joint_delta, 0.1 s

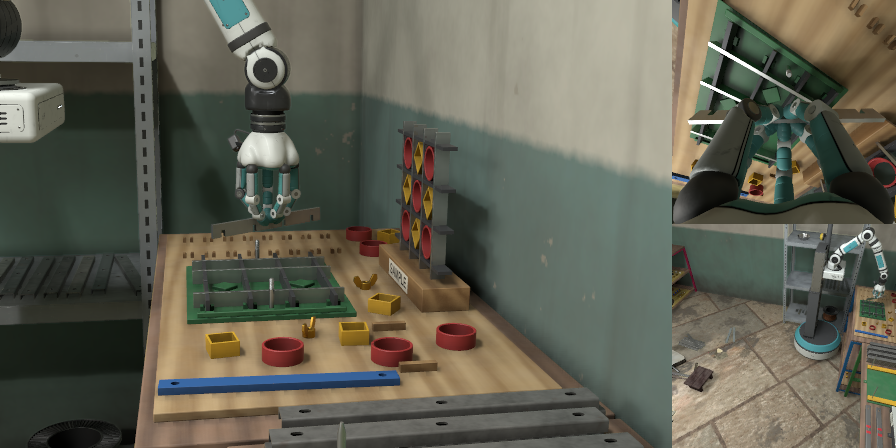R joints 10 36 113 2 31 11, 534 -83 120, 0 1 -100, 92 -39 0, 5, tips 0 -14 146, 12 -5 146, 7 11 145, -3 4 141, -12 -2 145. Torso joints 791. Base. Camera 400 -1490 414, 17 96 -21, 98 -17 1

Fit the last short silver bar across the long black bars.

R542507494501499551495t500515491i483512487m494484490r507488490l519497490 B500500500
